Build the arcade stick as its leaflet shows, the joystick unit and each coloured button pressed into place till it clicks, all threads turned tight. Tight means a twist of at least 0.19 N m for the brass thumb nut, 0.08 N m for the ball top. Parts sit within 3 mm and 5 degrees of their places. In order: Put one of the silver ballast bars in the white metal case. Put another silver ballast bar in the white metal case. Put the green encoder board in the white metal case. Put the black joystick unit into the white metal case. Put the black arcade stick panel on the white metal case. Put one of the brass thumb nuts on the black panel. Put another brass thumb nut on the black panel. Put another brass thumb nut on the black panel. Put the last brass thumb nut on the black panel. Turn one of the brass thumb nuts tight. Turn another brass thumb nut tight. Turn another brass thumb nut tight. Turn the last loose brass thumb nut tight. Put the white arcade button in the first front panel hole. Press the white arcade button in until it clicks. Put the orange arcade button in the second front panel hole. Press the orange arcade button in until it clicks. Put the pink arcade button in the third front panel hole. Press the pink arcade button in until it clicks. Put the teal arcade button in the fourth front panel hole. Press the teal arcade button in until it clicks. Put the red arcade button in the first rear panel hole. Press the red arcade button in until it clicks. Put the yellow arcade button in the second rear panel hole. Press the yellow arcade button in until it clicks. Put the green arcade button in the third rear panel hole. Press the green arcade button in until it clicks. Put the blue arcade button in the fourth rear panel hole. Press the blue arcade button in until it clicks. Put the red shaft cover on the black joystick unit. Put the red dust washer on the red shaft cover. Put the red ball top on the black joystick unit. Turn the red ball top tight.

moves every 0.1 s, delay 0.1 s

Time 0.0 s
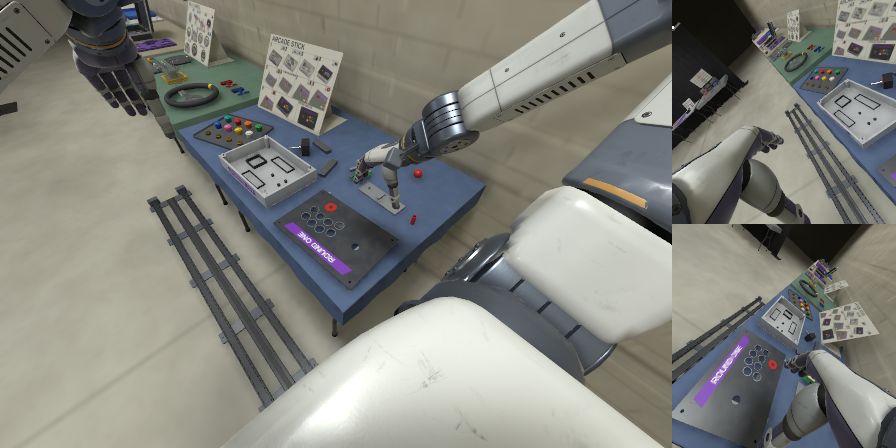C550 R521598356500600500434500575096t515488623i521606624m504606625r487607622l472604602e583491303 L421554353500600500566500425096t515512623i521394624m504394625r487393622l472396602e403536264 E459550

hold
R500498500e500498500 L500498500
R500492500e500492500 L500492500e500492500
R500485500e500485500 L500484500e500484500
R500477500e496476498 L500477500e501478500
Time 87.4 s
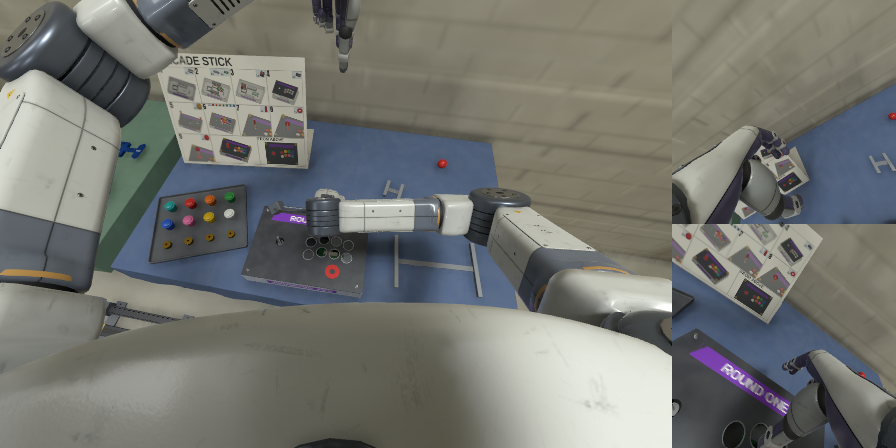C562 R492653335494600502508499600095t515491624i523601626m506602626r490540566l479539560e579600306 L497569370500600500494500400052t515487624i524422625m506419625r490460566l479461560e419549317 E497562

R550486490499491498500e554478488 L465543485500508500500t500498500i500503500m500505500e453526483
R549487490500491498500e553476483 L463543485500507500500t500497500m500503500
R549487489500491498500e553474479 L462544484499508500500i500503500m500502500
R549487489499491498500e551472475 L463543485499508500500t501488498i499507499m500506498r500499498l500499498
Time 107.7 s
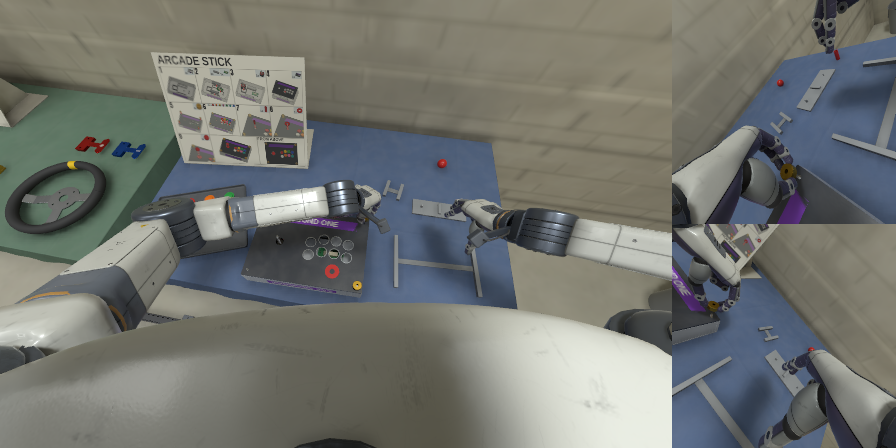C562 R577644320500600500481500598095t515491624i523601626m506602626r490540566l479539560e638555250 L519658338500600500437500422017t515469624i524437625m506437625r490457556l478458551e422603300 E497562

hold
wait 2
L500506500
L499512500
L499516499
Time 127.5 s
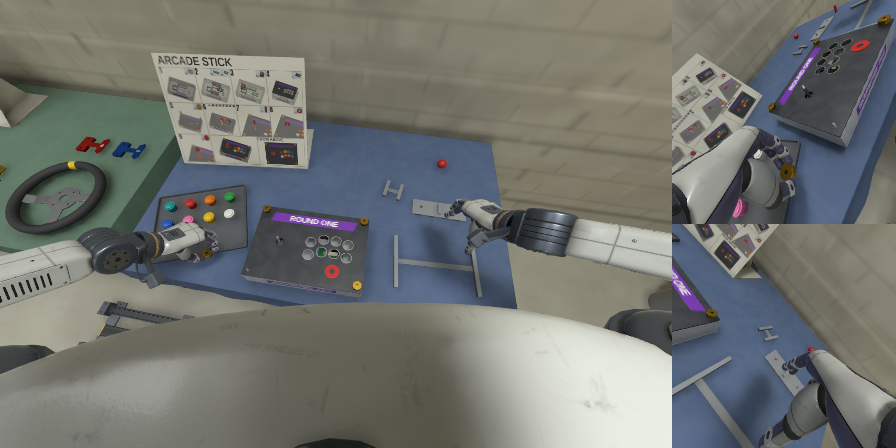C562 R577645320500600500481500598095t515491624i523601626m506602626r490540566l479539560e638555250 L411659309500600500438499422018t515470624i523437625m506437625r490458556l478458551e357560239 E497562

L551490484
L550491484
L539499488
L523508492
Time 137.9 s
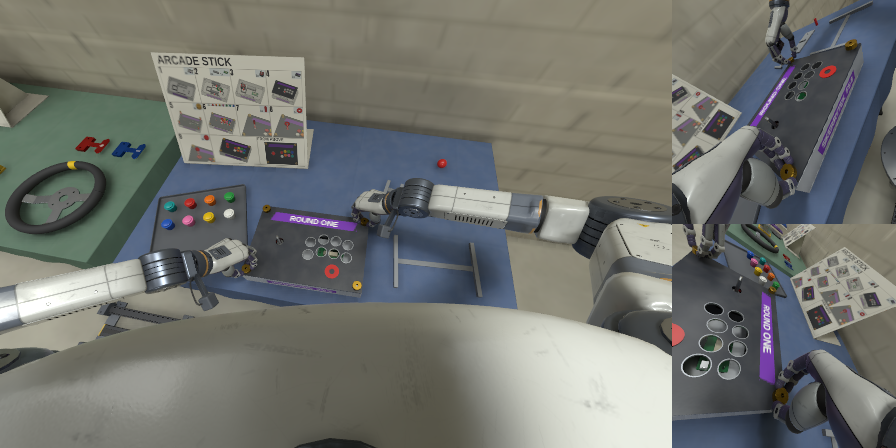C562 R519665338500600499427500568017t515532624i524562625m506565625r490543556l478542551e609594289 L435665301500600500426500433017t515469624i524438626m506436625r490457556l478458551e359572247 E497562

R501500501501526499500t501509498i499496499m500494498 L499500501500526500500e501486523
R501500500500526499500 L498500501500526500500
R500500500500528500500 L498500502500527500500
R500500500500530500500t500512497i498493498 L498501502500529500500
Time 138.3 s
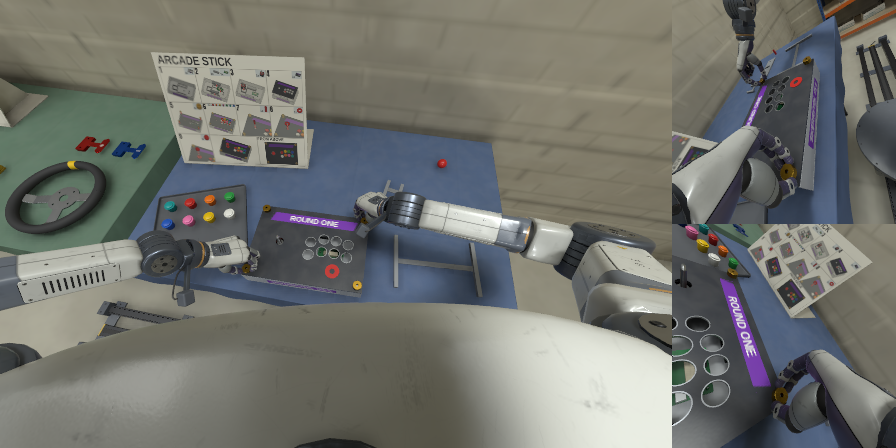C562 R519665338500600500457500590018t516532624i524563625m506565625r490543556l478542551e605603285 L435665301500600500407500463017t515469624i524437626m506436625r490457556l478458551e360568256 E497562

R500500500500531499500t500513496m500493497e479521497 L499500502500532500500
R500500500500534499500 L499500502500536500500
R500501500500543499500t500514495i498491497m500492497 L499500502500543500500
R500500500500548499500t500509497i499494498m500495498e456529500 L499500502500548500500t499490497i499507498m500505498
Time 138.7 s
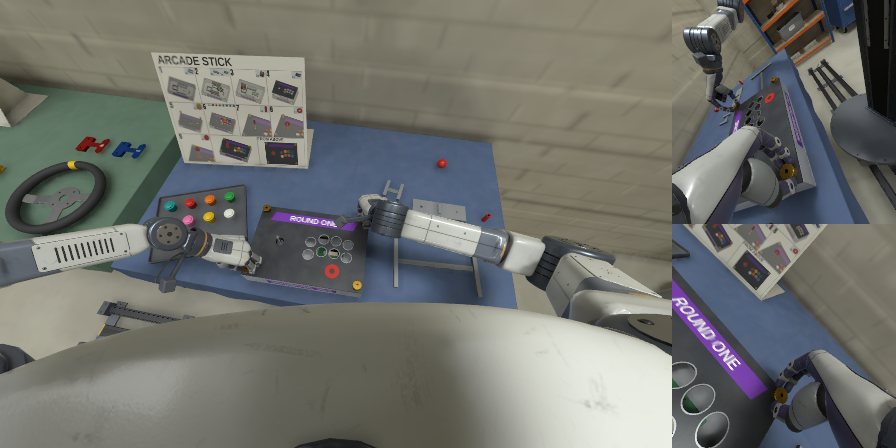C562 R519665339500600500502500600017t516532624i524563625m507565625r490543556l478542551e594613283 L435665301500600500400500509017t515469624i524437626m506436625r490457556l478458551e363571263 E497562

R500500500500542499500t500502500i500499500m500499500 L500500502500542500500t500498500i500502500m500501500
R500500500500527499500t500499500i500502500m500502500 L500500502500528500500t500502500i500498500m500499500
R501500499500502499500t500497500i500504500m500504500 L500500502500503500500t500504500i500496500m500497500
R501500499500478500500 L500500500500479500500t500504500i499496500m500496500
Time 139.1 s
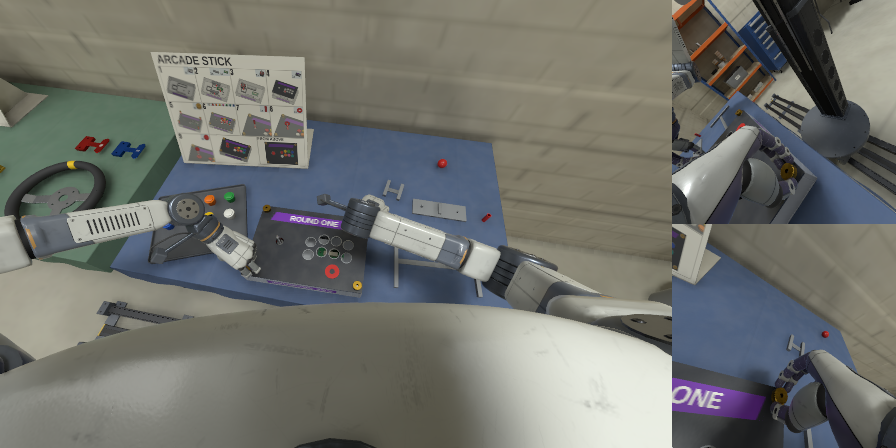C562 R519665338500600500549500587021t516530624i524565625m507566625r490543556l478542551e584619283 L435665302500600500416500554020t515470625i525435626m506435626r490457556l478458551e367573270 E497562

R501500499500458500500m500501500e541475502 L500500499500459500500i499498500
R500500499500450500500t500499500m500499500r500499501l500499501 L500500499500451500500m500499500
R501499499500455500500t500499500r500499502 L499500499500456500500i500499499m500501500r500501504l500502502
R500499499500464501500t499498500r500498506l501498505 L500500499500464500500l501502503
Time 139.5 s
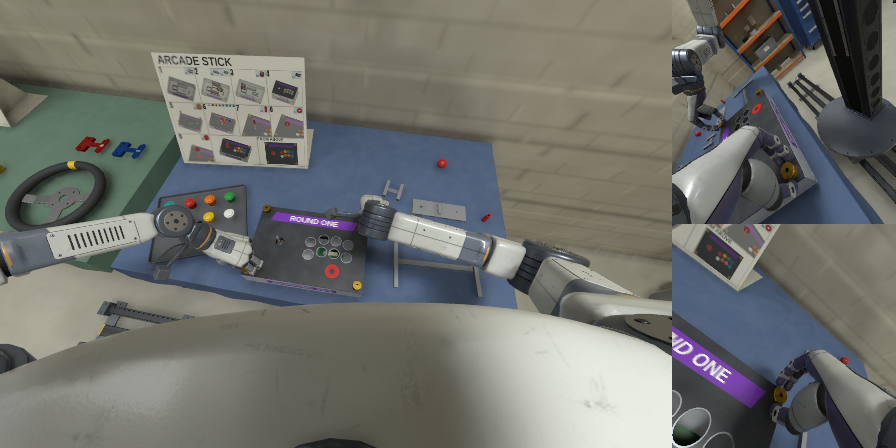C562 R519666339501600500496500600024t516528624i524567625m507568625r490542556l478541551e599609284 L435666302500600500400500502026t515473625i524432626m506432626r490457556l478458551e362570259 E497562

R500500500499468501500r500499504l501499504 L500500499500468500500l501502503
R500500500500470501500e519475508 L501500499500471499500r500500502l501501502
R500499500500471501500r500500502l500500502 L501500498500472499500i500501500m501500500r500500502l500500502e496503481
R500499500500472500500 L501499499500473500500l500500502
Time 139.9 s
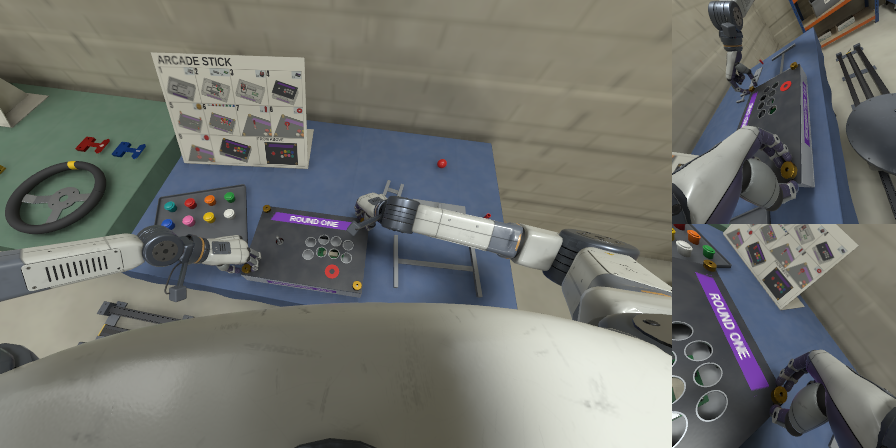C562 R519665338501600500454500589026t515526624i524567625m507567625r490541561l478540555e607599286 L435665301500600499408500460026t515473625i524431625m506433626r490458560l479461555e360569253 E497562

R500500500499473500500r500500502l500500502 L501500499500473500500r500500502e499515475
R500500500499473501500r500500502 L500500500501473500500r500500502l500500502
R501500501500471501500r500500502l501500502 L499500500501471500500
R500500500500469501500r500500502 L500499501501469501500r500500502l500500502
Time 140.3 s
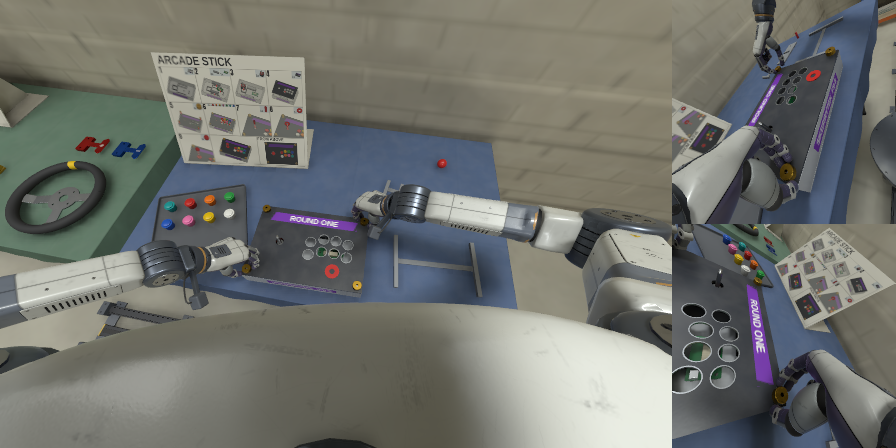C562 R519665338501600500427501569026t515526624i524567625m507567625r490541563l478540557e609593290 L435666301500600499426500433026t515473625i524432625m507433626r490458562l478461557e360573246 E497562

R500500500500468500500 L501500501500468500500
R501500501500468500500r500499501 L500500501500467500500l501500502
R501499502500468500500 L500500501501467500500r500501501
R500499501499468500500 L501500500501468500500
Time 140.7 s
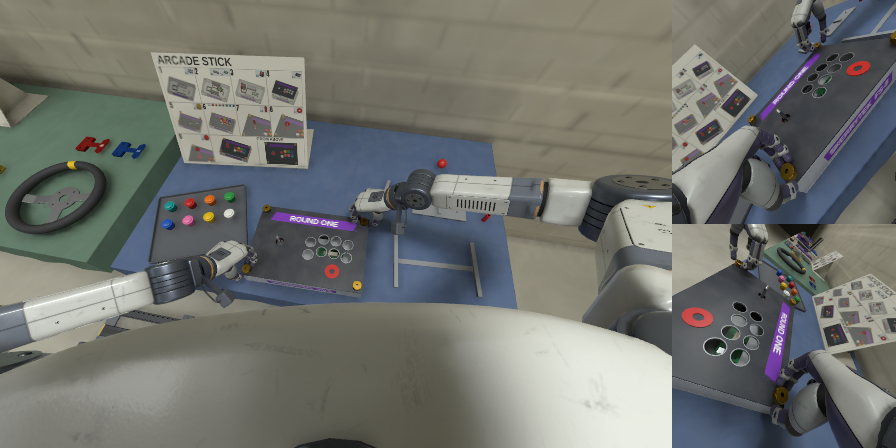C562 R520666339501600501403500526026t515526624i524567625m507567625r490541565l479539559e607580300 L435665301500600499467500406026t515473625i524432625m507433626r490458564l479461559e362582240 E497562

R499499500499468500500e487512505 L501500500500468500500r500501501
R499500500499461500500 L501500500500462501500r500501501
R500501500500451501500i500499500m500499500r500500501l500500501 L501501501500452501500t500498500i500501500m500502500e529550502
R499500501500451501500t500504500i500495500m500495500 L502501500499452500500t500494500i500505500m500506500
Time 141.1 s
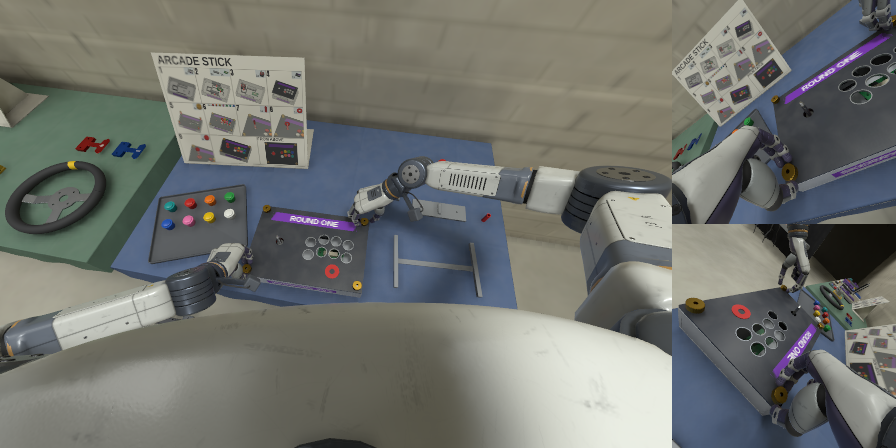C562 R520665339501600500403501476026t515526624i524567625m507567625r490540565l479539559e599585305 L435665301500600500517500402026t515473625i524432625m507433626r490460566l479461560e369597239 E497562

R499499501500460500500m499500500 L501500500499460500500i500505500
R500500500500482500500t500504500i500495500m500501500 L501500499499481501500t500499500i500505500m500505500
R500500500500507500500t500504500i499500500m500502500 L501501499500507501500t501495498i500501499m500502498
R501500499500530499500t500502499i499498499m500498499 L501501500500531501500t502488496i499504498m499505497r500500498l500500498
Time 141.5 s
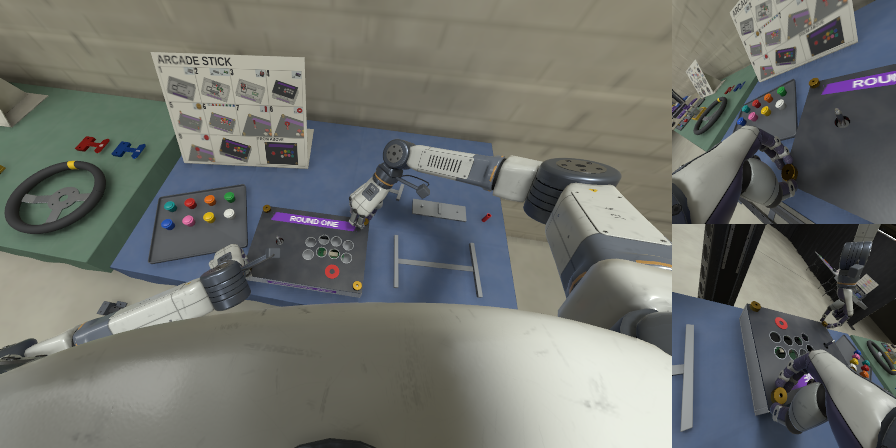C562 R519665339499600500421500438021t515529624i524564626m506567625r490540566l479539560e594586307 L436665301501600500557500418020t514471625i524437626m507437626r490460566l479461560e376606239 E497562

R501500499500547499500t501506499i499496499m500495499r500500498l500500498e533495480 L500501500500547500500t502486496i499505498m499506497r500500497
R501500499500550500500t502509497i499493498m500494498r500500497l501500497 L499500500500550500500l501500497
R500500500500544501500t502510497i499493498m500494498 L499499500500544500500t501486496i499506499m500506498r500500497
R500500500500539501500t502511497i499493498m499492498r500500497l501501497 L500500500500539500500t500485495i499507498m500507497r500500497l501500497
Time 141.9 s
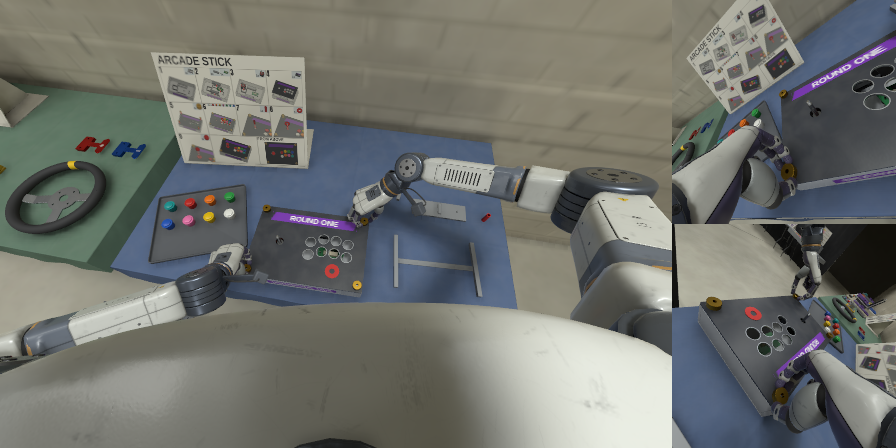C562 R520665339501600500400501493018t515532624i524563625m507566625r490540564l479539558e605584301 L435665301499600500500500400017t516469624i524436625m506438625r490460563l479461557e365588239 E497562

R500500500501536500500t502513496i499492497m499491497r500500497e515506482 L500500500499537499500t499484495i499508498m500508497
R500500499501535500500t501509497i499494498m500494498l500500498e511524473 L500500500499536499500r500500497l500500498
R500500499500536501500m500495498r500500497l500500498e506538465 L500500500500536499500l500500498
R500500500500537501500t502510497m500494498l500500498e500543464 L500500500500536499500r500499497l500500498
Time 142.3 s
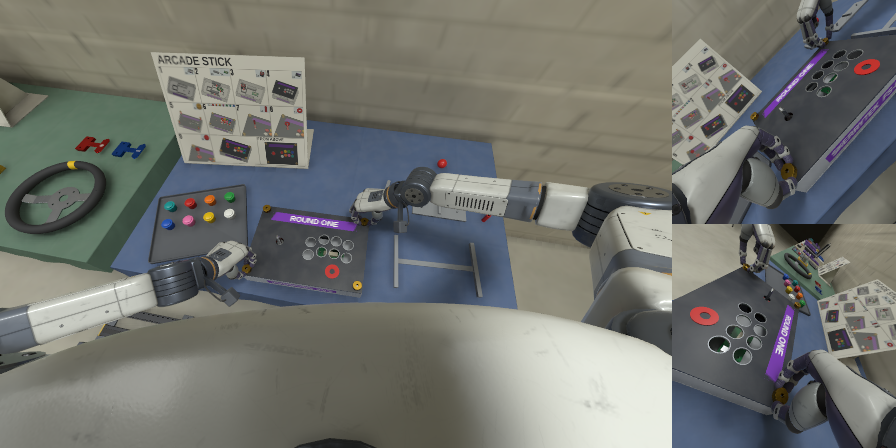C562 R519666338500600500409500542017t515531624i524562625m506565625r490540561l479540555e610591291 L435666301499600500451499413016t516469624i524437625m506437625r491460560l479461554e361577241 E497562

R500499500500534500500t503512496i498493498m500493497r500501497l500501498 L499500500500532500500t500487496i498506498m500507497l500499498
R501499500501529499500t503514496i498492498m500492497r500501497l500501498 L499500500500528500500t499490497i499505498m500506498
R501500500501527499500l500501498 L499500500500527500500r499499499l500499499e500486521
R500499500500527500500t502513496r500501498 L499500501500526500500t499489497i499506498r499499499l500499499
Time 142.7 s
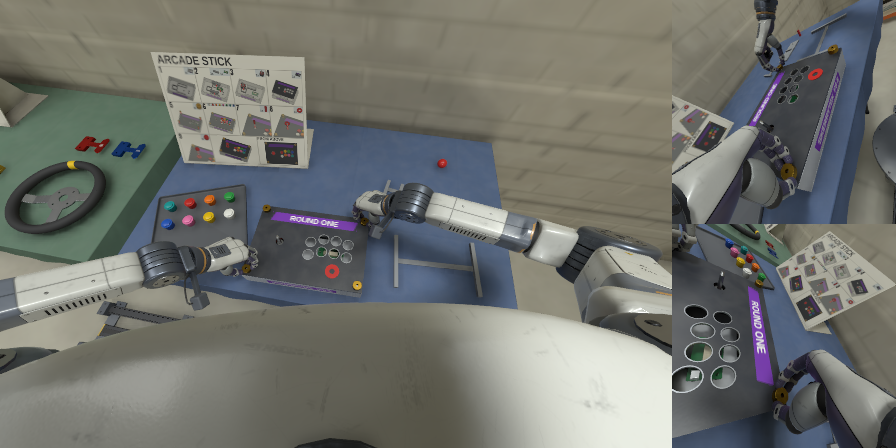C562 R519665338500600500436500577017t515532623i524563625m506565625r490541558l478541552e607603281 L435665301500600500419500442017t515469624i524436625m506437625r491459557l479460552e360571248 E497562

R500499500500528500500l500501499 L499500501500527500500t499487496i499507498m500507497
R500500500500529499500t501511497r500502499 L499500501500529500500t499486496i498508498m500508497r500499499l500499499
R500500500500530499500t501509498i499493498m499493498 L499500501500531500500t499485495i498509497r500498499
R500500500500531499500t501508498m500494498 L500500501499532500500
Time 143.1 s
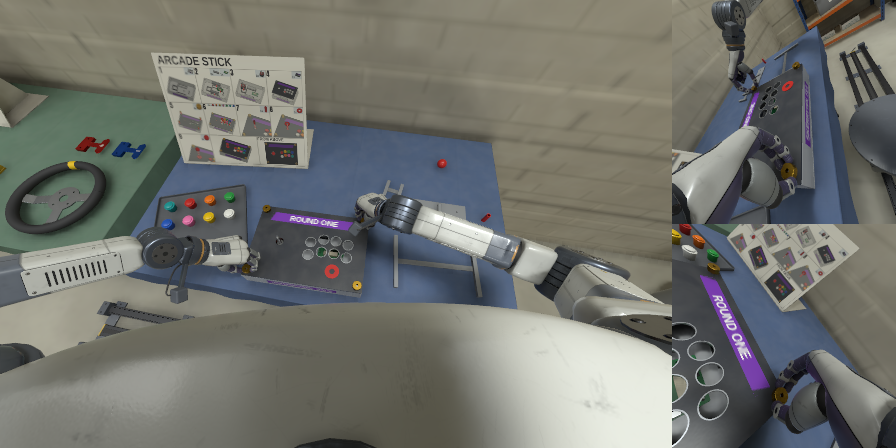C562 R519666338500600500471500596017t515532624i524563625m506565625r490542556l478542551e600613277 L435666301500600500403500477017t516468624i524436625m506437625r490458556l478459551e361570255 E497562

R500500500500539500500i499494498m500495498 L500500501499540500500m500509496e510509525
R500500500500549500500 L500500501500550500500t499488496i499508498m500507497
R500500500500547499500t500503499i499498499m500498499e451525498 L500500501500548500500t500495499i500503500m500503499
R500500499500537499500t500499500i500501500m499501500 L500500501500538500500t500501500i500499500m500499500
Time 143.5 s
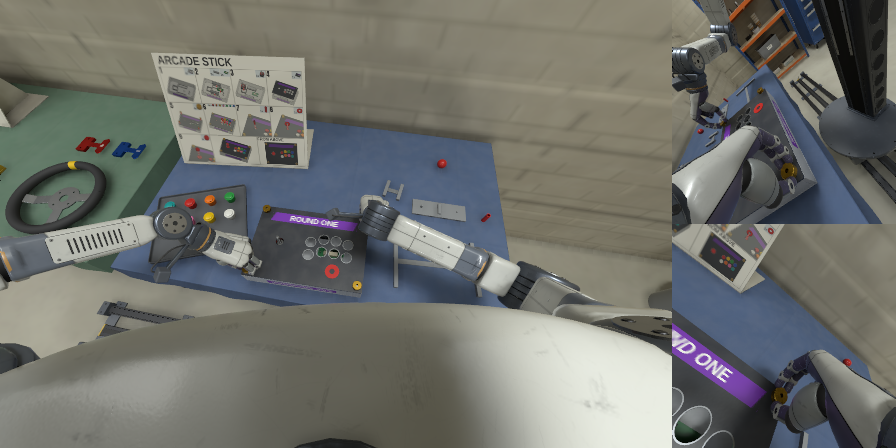C562 R519666339499600500520500598017t516531624i524563625m506564625r490543556l478542551e588621275 L435666302500600500403500526017t515468624i524436625m506437625r490457556l478458551e364573263 E497562

R500500499500513499500t500498500i500503500m499503500 L500500501499514501500t500503500i500497500m500497500
R500500499500488499500t500498500i500503500 L500500500499490501500
R501500500500465499500m500502500 L500500498500466501500m500498500e488491478
R501499499500451500500i500502500 L500500498500452501500
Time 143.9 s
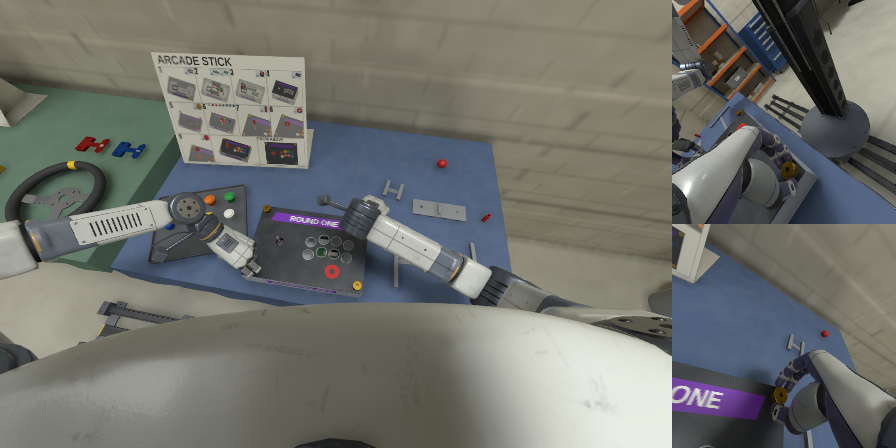C562 R519666338501600500536500593023t515529624i524566625m506567625r490543556l478542551e585623275 L435666302500600500410500543023t516471624i524432625m506434625r490457556l478458551e365574265 E497562

R501499499500451500500t500499500r500499502l500499501e549469507 L500499498500452500500
R500499499500460501500l500500503 L500499499500460499500
R500500500499466501500t500499500r500498506l500499504 L500500499500466500500t500502500i500501500m500499500r500501502l500501501
R500500500499468501500t500499500r500499504l501498506 L500501499500469500500r500501504l501503503
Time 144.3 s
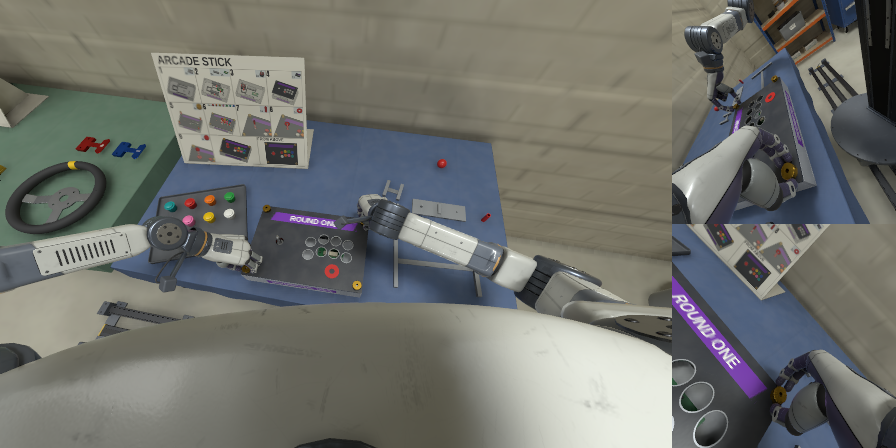C562 R519665339501600501482500598025t515528624i524568625m506568625r490542557l478542552e598614277 L434665302500600500401500488023t516471624i524432625m506433625r490457556l478458551e361571257 E497562

R500500500500470501500 L501500498501471500500e496502481
R500500500500471501500r500500502l500499502 L501500498500472499500r500500503
R500500500500472501500m501500500r500500502l500500502 L501499499500472499500r500500502l500500501e499513475
R501499501500472501500 L500500500500472500500r500500502l500500502
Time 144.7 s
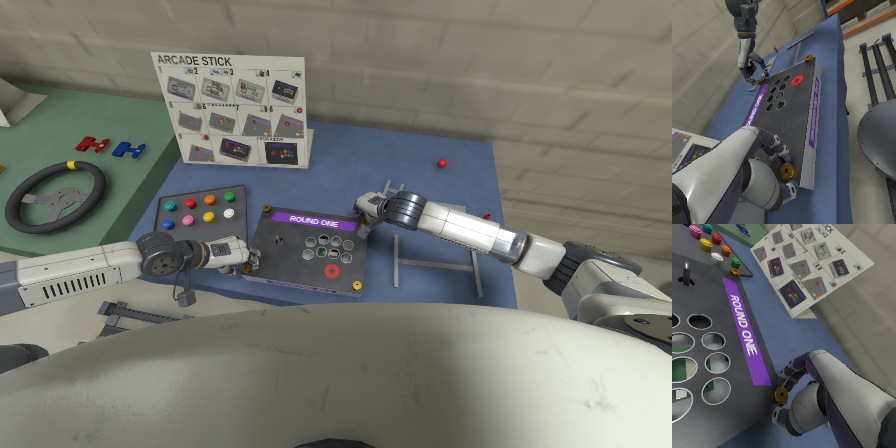C562 R519665338501600500443500582025t515527624i524568625m506568625r490541562l478540558e606605281 L435665301500600500414500449025t516473624i524433625m506432626r490458560l479461554e360571250 E497562

R501500500499470500500r500500502 L499501500500470501500r500500502l500499504
R500500500499466500500r500500502l501499501e505467527 L500500501501466501500t499501501i500499500r500500502l500500504
R500500501500464500500 L500499501501463500500r500500502
R501499502500464501500r500500502 L501499501501462500500l500500502
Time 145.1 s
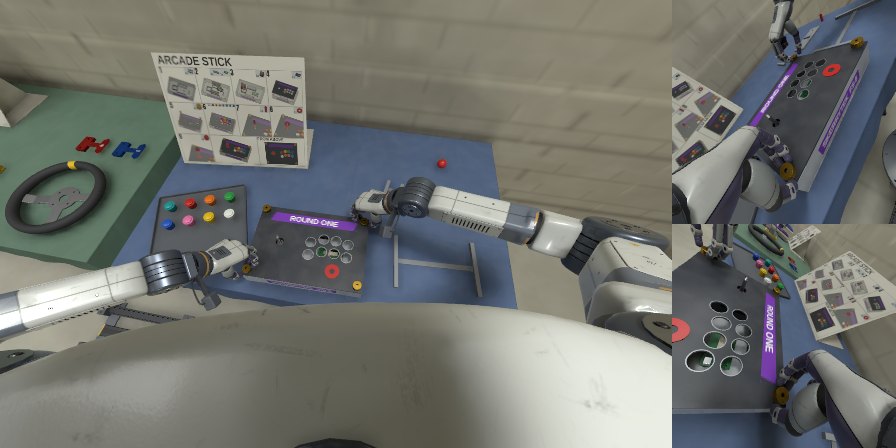C562 R519666338501600500411501545026t515527624i524568625m507568625r490541565l479539560e609591291 L435666301500600499448499415026t515473624i524433625m506432626r490458563l478461558e361579240 E497562

R500500501499463501500 L501500501501463500500m501500500r500501501
R500500501499462500500 L501500500500462500500r500501501
R499500501500458500500 L501500501500458501500r500501501
R499499501500450500500 L501500501500450501500r500501501
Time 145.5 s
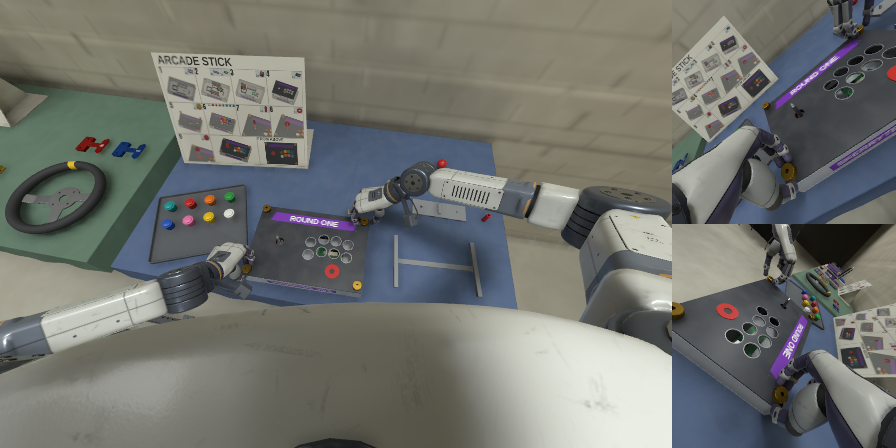C562 R520666339501600500400501495026t515527624i524568625m507568625r490541566l479539560e603589299 L435665301501600500499500400026t515474625i524432625m507432625r490459564l478461559e367592237 E497562

R499499501500450501500t500503500i500495500m500496500 L501501500500450501500t500493500i500505500m500506500r500501502
R499499501499458501500 L501501499499459500500e535544501
R500500500499479500500i500495500m500495500 Lt500496500i500505500m500506500
R500500500500504499500t500503500i499496500m499500500 L501501500499504501500t501495498i499501499m500502499
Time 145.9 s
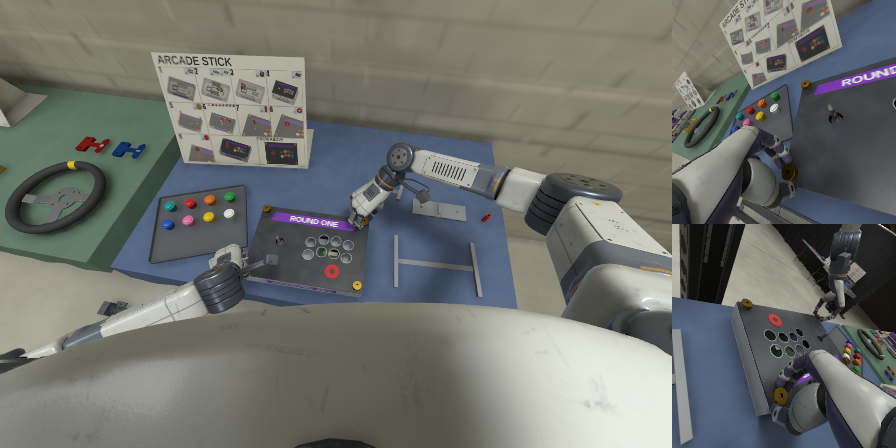C562 R519665339499600500419499442021t515529624i524564625m507565625r490541566l479539560e593591305 L435665301501600501553500415020t514471625i524436625m507436626r490460566l478461559e377607235 E497562

R501501499500528499500i499498499m500499499e522498487 L501501500500528501500t502488497i499503499m499504498r500500498l501500499
R502500499500546499500t500509497i499495498m500496498r500500497l500500498 L501500500500546501500t503482494i499506498m499506497r500500497l501500497
R501500499500552500500t502515495i499493497m500492497l501500497 L500500500500552500500t502481494i499508498m499507497
R501500500501548500500i499492498 L499500500500548499500m500508497r500500497l501500497
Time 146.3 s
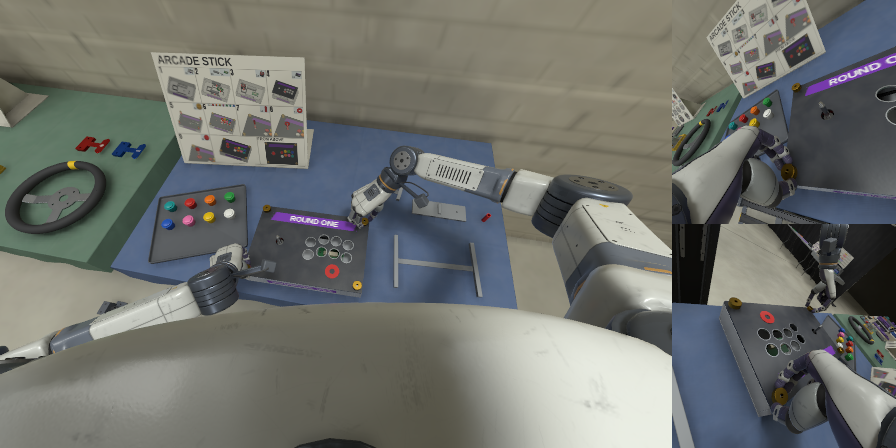C562 R519665339501600500403501476018t514531624i524563625m507565625r490541565l479539559e603589299 L435665301499600500517500402017t515469624i524436625m506437625r490460564l479461557e368594237 E497562

R500500500501543501500t503514496i498492498m499491497r500500497l501501497e521500480 L499500500500543499500i499509498r500500497l501499498
R500500499500540501500e515513475 L500500500500541500500l501499498
R500499499500538501500r500500497l500500497e508528468 L500500500500539500500r500500497l500500498
R500500499500537500500r499500497l500500498e500539463 L500500500499537499500
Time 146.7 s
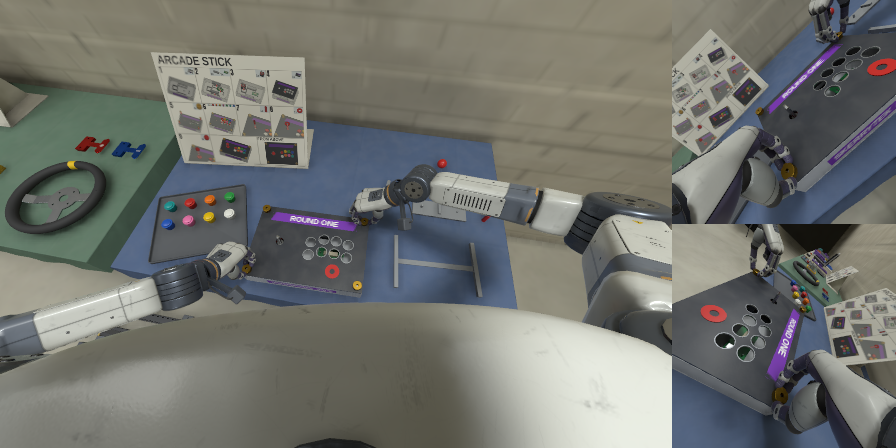C562 R519666339500600499406500535017t515531623i524563625m506564625r491541561l479540555e609594289 L435666301499600500458500409016t515468624i524436626m506437625r490460561l479460555e361580239 E497562

R500500499501535500500e494539464 L500500500499534499500t501483494r500500497l500500498
R500499500501532500500r500501497l500501498 L500500500500531499500
R500500500501529499500 L500500500500529499500
R500500500500528499500 L499500500500528500500t501483495r499499499l500499499e500487522
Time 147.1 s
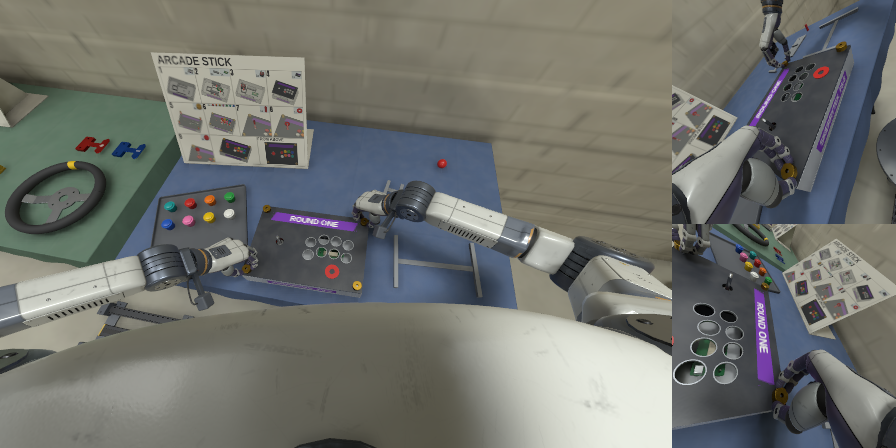C562 R519666338499600500428500570017t515532624i524563625m506564625r490541559l479540553e607605280 L435666301500600500425500434016t515468624i524437626m506437625r491460558l479460553e360574244 E497562

R500499499500528500500t501514496i499491497r499501498l500501499 L499500500500528500500
R500499499500530500500 L499500501500529500500
R500500499500531499500 L500500500500531500500i498509497r500499499l500499499
R500500500500532499500 L500500500500533500500
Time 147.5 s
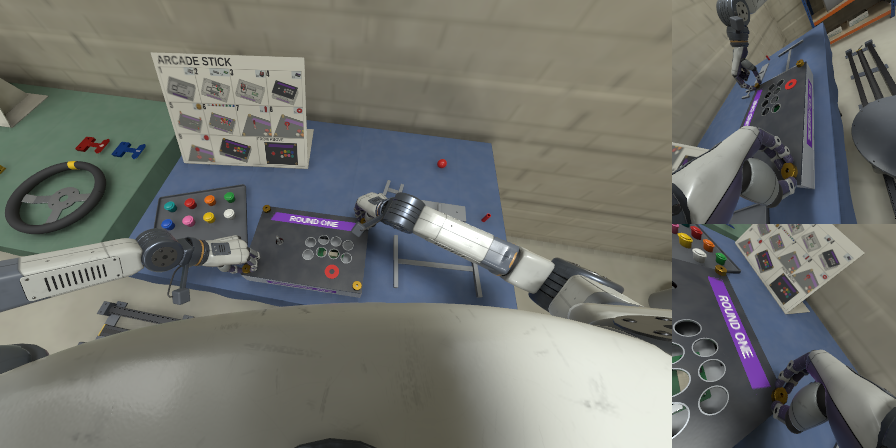C562 R519666338499600500461500592017t516532624i524563625m506564625r490542556l478541552e601614273 L435666301500600500406500467016t515468624i525436626m506437625r490459557l479459552e360571252 E497562

R500500500500538499500 L500500501500539500500
R500500500500548499500 L500500501499549500500t500484495r500498499
R500500500500549499500t500507498i499496499m500496499e446525495 L500500501499550500500t500492498i499505499m500505499r500499500
R499499499500541499500t499500500i499500500m500501500 L500500501500541500500t500501500i500501500m500501500r500501500
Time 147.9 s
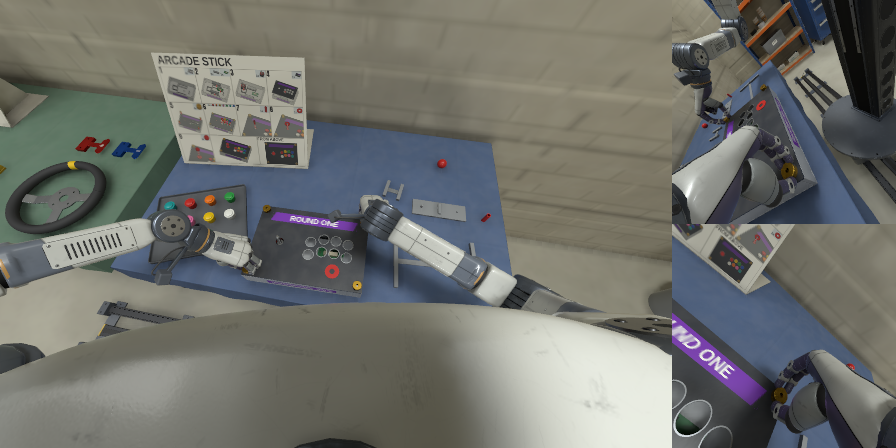C562 R519666339500600500515500599017t516531624i524563625m506563625r490542556l478541551e586625269 L435666302500600500402500521016t515468624i524436626m506437625r490458556l478458551e364575261 E497562

R500499499500527499500t500498500i500502500m500503500 L500500500500527501500t500502500i500498500m500498500
R500500499t500498500i500503500m500503500 L500500500500513501500t500504500i500496500m500496500r500501500
R500500499500503499500 Lt500504500
Rt500499500 Lt500503500m500497500
